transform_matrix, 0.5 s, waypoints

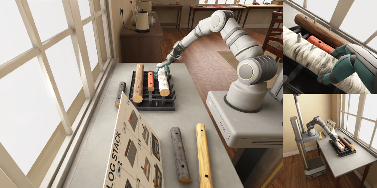R 379 -350 874, 0 34 -94, 100 -1 0, 49, tips 12 8 105, 17 69 105, 3 69 106. Base. Camera 488 584 1373, 2 -83 -56, -100 -2 -1
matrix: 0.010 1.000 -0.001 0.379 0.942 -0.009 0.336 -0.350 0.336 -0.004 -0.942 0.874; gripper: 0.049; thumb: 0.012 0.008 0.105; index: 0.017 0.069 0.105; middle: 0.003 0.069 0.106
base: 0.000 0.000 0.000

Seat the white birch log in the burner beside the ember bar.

matrix: 0.010 1.000 -0.001 0.379 0.942 -0.010 0.334 -0.349 0.334 -0.004 -0.942 0.855; gripper: 0.034; thumb: 0.014 0.030 0.101; index: 0.017 0.055 0.103; middle: 0.003 0.061 0.104
